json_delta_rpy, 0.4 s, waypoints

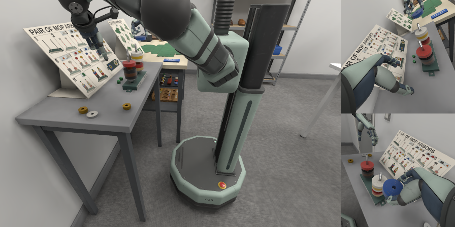R 440 -131 1016, -21 45 -87, 90 43 1, 32, tips 13 8 104, 12 67 105, 6 38 53, -8 36 47. L 491 182 1002, -14 -17 -98, -59 81 -5, 72, tips 13 3 104, 20 -82 105, 5 -81 105, -8 -34 56. Base. Camera 177 740 1150, 9 -81 -57, -99 -11 0

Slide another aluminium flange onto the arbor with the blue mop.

{"right": {"position": {"x": 4.8, "y": 120.1, "z": 30.2}, "rotation": {"roll": -0.1, "pitch": 0.1, "yaw": 0.0}, "grip": 0.20, "thumb": {"thumb_x": 0.1, "thumb_y": 10.0, "thumb_z": -1.0}, "index": {"index_x": 1.0, "index_y": -10.4, "index_z": -1.0}, "middle": {"middle_x": 0.0, "middle_y": 0.0, "middle_z": -0.1}, "ring": {"ring_x": 0.0, "ring_y": 0.0, "ring_z": -0.1}}, "left": {"position": {"x": 14.4, "y": 98.2, "z": -78.8}, "rotation": {"roll": 7.5, "pitch": -6.2, "yaw": -15.7}, "thumb": {"thumb_x": 0.1, "thumb_y": -0.4, "thumb_z": 0.3}, "index": {"index_x": 0.0, "index_y": -0.2, "index_z": 0.2}, "middle": {"middle_x": 0.0, "middle_y": -0.1, "middle_z": -0.1}, "ring": {"ring_x": 0.0, "ring_y": 0.0, "ring_z": -0.7}}}
